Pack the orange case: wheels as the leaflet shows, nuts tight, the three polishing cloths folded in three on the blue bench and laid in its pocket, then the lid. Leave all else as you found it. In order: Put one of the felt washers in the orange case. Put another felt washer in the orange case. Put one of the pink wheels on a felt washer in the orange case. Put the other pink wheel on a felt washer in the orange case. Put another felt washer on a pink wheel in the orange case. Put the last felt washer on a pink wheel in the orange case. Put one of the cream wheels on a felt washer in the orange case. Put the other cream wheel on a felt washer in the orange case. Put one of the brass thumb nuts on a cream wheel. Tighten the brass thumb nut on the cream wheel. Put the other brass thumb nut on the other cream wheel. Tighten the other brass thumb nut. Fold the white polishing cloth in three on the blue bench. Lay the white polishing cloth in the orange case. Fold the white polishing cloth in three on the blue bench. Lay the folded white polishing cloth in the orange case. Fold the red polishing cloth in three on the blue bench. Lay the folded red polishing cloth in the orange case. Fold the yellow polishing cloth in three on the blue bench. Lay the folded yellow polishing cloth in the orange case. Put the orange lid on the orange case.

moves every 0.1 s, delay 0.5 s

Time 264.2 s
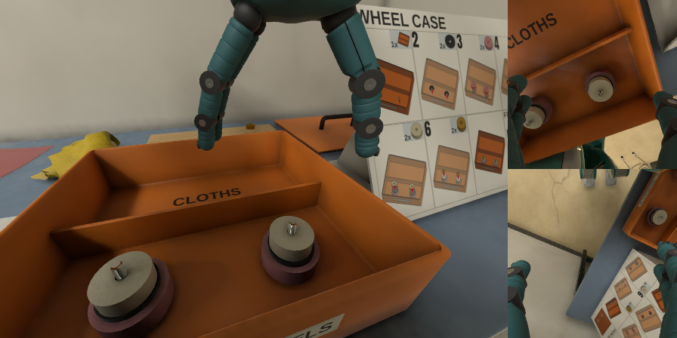C530 R545466244499600499430500572126t500425646i512574647m488574647e595435196 L505516290500600500598500479126t500574646i512426646m488427647e446462335 E545530

L495500521t500494500i500512500m500511500
L494500525t500494500i500512500m500511500
L493500529t500494499i500512500m500511500
L492499533t500493499i500512500m500511500
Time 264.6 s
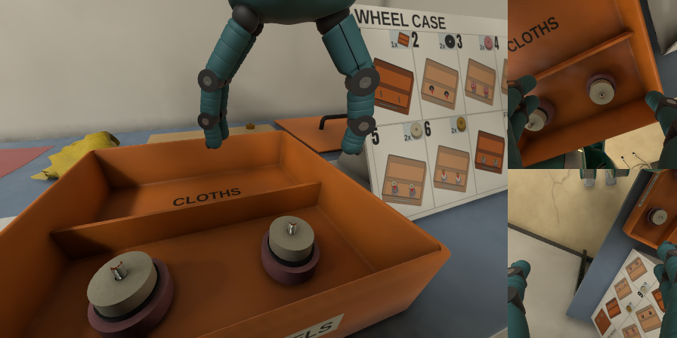C530 R545466244499600499430500572126t500425646i512574647m488574647e595435196 L505516292500600500598500479110t500564646i512437647m488437647e445462336 E545530

L491499537t500492500i500512500m500511500
L490499540t500491500i500512500m500511500e478493495
L490500542500500501500t500491500i500505500m500511500e481493495
L490500542t500491500i500505500m500505500
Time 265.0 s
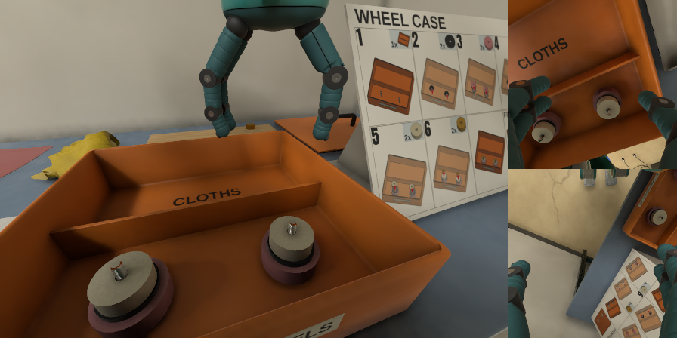C530 R545466244499600499430500572126t500425646i512574647m488574647e595435196 L502516302500600500598500479089t500557646i512451647m488450647e437461335 E545530

L490500542t500491500i500504500m500505500
L490500541t500489500
L491499541t500498499i500503499m500505499
L491500542t500499500i500501500m500501500
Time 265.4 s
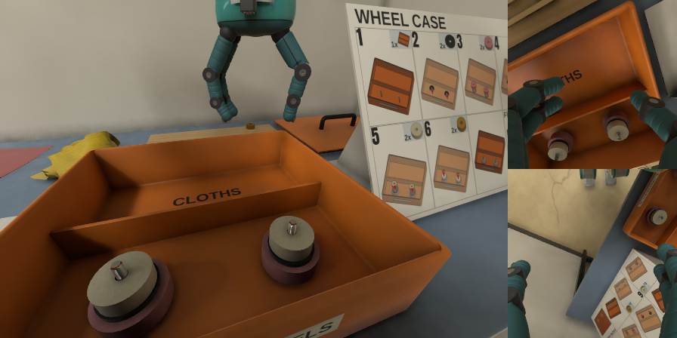C530 R545466244499600499430500572126t500425646i512574647m488574647e595435196 L498516321500600499598500480064t500546646i512465647m488464647e425458333 E545530

L494503541t500498500i500501500m500501500
L498505541t500492499i500504499m500504499
L502507542t500496500i500500501m500499500
L504508542i500499500m500499500
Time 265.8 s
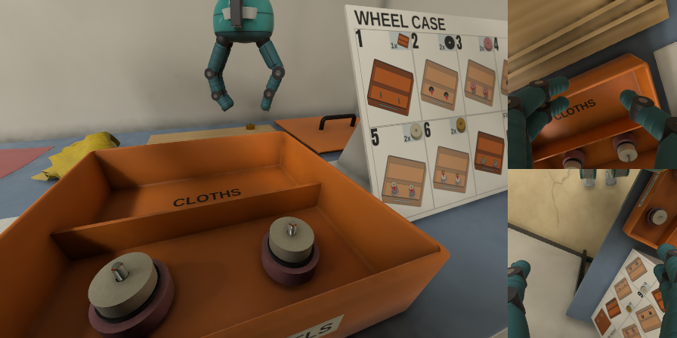C530 R545466244499600499430500572126t500425646i512574647m488574647e595435196 L494516340500600499598500480050t500535646i512469647m488469647e420458332 E545530

L504508541500500500500
L503508541
L503508541
L504508541
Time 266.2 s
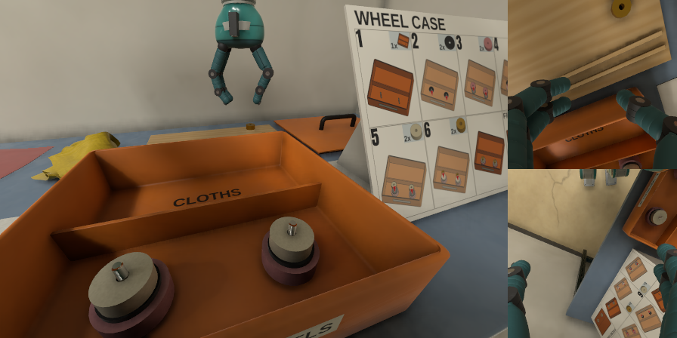C530 R545466244499600499430500572126t500425646i512574647m488574647e595435196 L493517356500600500598500480044t500532645i512471646m488471646e421460332 E545530

L504511538
L504514534
L503516528500500500500
L502518522
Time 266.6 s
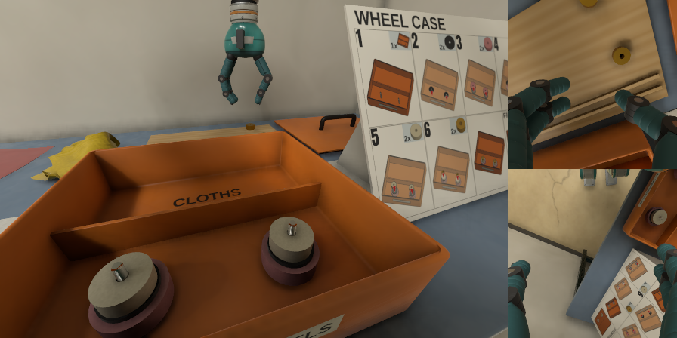C530 R545466244499600499430500572126t500425646i512574647m488574647e595435196 L495521374500600499598500479046t500532645i512469646m488469647e431464335 E545530

L502518518
L502516514
L501513511e527505495
L501509508e526504494
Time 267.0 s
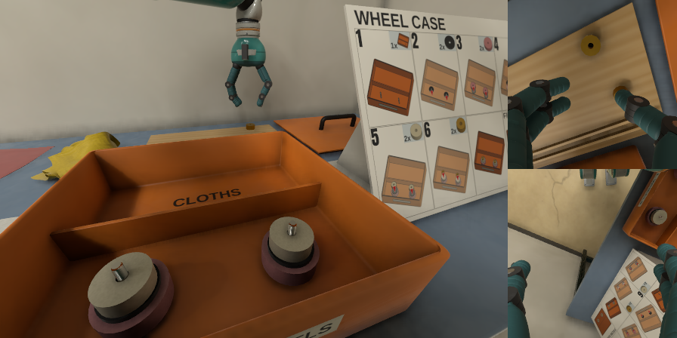C530 R545466244499600499430500572126t500425646i512574647m488574647e595435196 L497526391500600499598500479046t500532645i512469646m488469647e445468336 E545530

L500505504e518502495
Le507500498
L500500500e502500500
Le501501501
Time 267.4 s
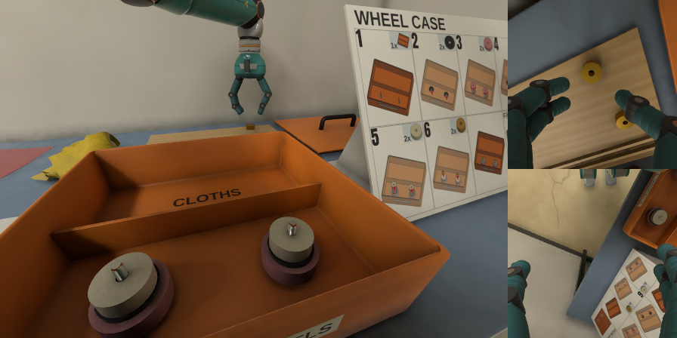C530 R545466244499600499430500572126t500425646i512574647m488574647e595435196 L498533398500600499598500479046t500532645i512469646m488469647e459472334 E545530

Le500500501
Le499499501
Le500500501
Le500500500
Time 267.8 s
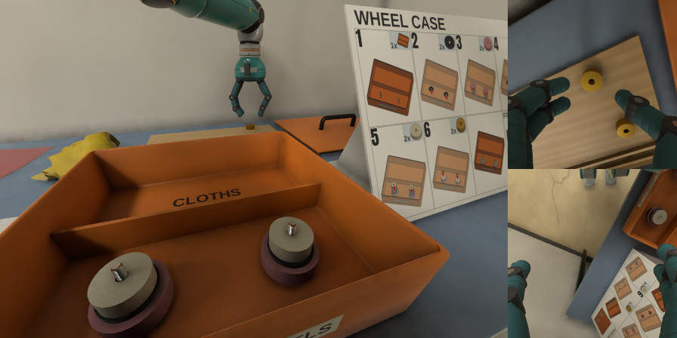C530 R545466244500600500430500572126t500425646i512574647m488574647e595435196 L498535400500600500598500479046t500532645i512469646m488469647e467472332 E545530

L500501500e500500500
Le500500501
hold
hold
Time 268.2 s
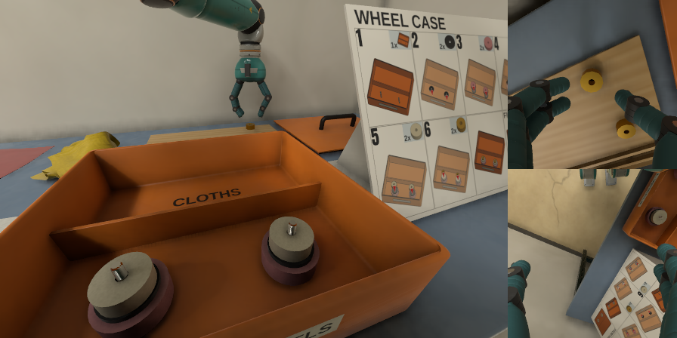C530 R545466244499600499430500572126t500425646i512574647m488574647e595435196 L498535400500600500598500479046t500532645i512469646m488469647e467472332 E545530

L500503500
L500508500502500499500
L500514500
L500516501502499499500
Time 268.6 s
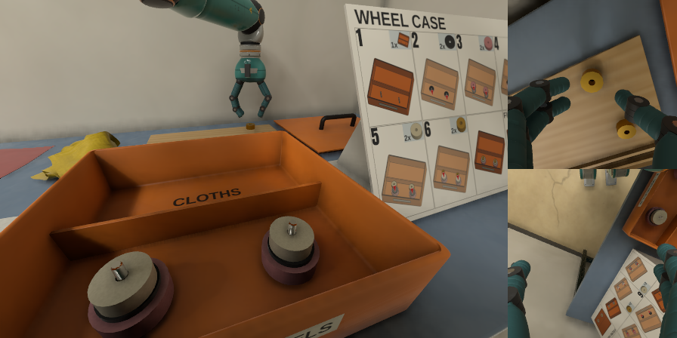C530 R545466244499600499430500572126t500425646i512574647m488574647e595435196 L498535400500600500598500479046t500532645i512469646m488469647e467472332 E545530

L502516500
L500513500501500500500
L500508500
L500503500
hold
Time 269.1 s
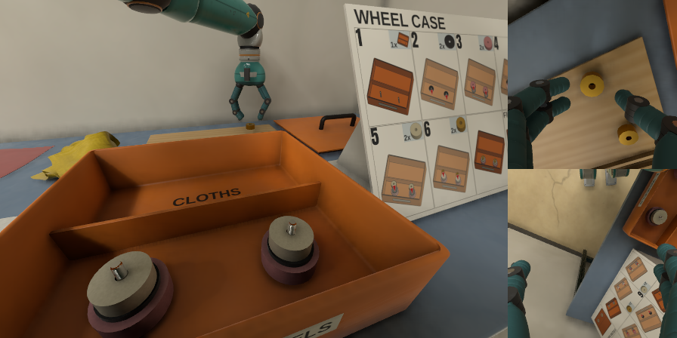C530 R545466244499600499430500572126t500425646i512574647m488574647e595435196 L497538400500600502598500479046t500532645i512469646m488469647e462474333 E545530

hold
Lt500494500i500506500m500506500
Lt500488500i500512500m500512500
Lt500488500m500512500
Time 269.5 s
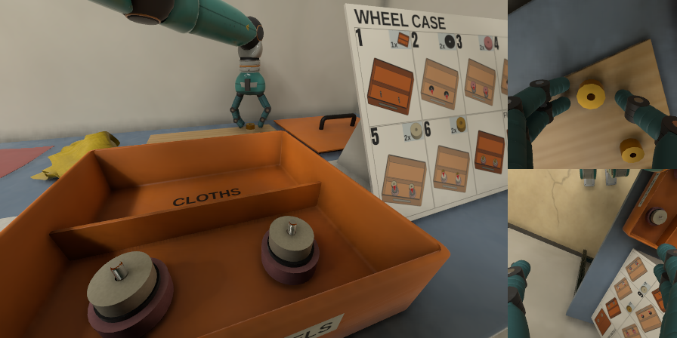C530 R545466244499600499430500572126t500425646i512574647m488574647e595435196 L498544400501600503598500480046t500532645i512469646m488469647e461477333 E545530

Lt500488500i500512500m500512500
Lt500498500i500501500m500502500
Lt500496498i500502499m500503498
Lt500492496i500505498m500506497
Lt500490496i500507497m500508497
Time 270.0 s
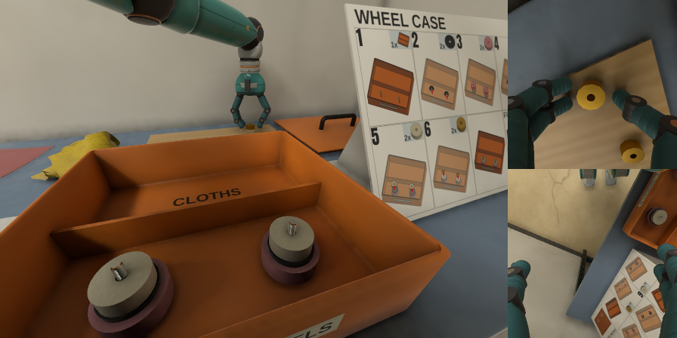C530 R545466244499600499430500572126t500425646i512574647m488574647e595435196 L498544400501600503598500480032t500525646i512476647m488476647e461477333 E545530

Lt500490497i500508498m500509498
hold
Li500507498
hold
